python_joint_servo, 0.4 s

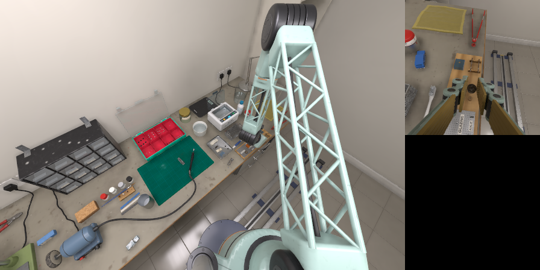R joints -16 69 126 -143 53 14, 746 38 841, 58 -33 -75, -51 -86 0, 22. Torso joints 341. Base. Camera 47 234 1758, 53 19 -83, 34 -94 0
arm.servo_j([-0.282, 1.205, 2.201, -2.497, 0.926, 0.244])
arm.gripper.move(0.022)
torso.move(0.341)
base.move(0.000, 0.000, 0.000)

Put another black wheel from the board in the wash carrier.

arm.servo_j([-0.433, 1.193, 2.331, -2.420, 0.990, 0.377])
arm.gripper.move(0.010)
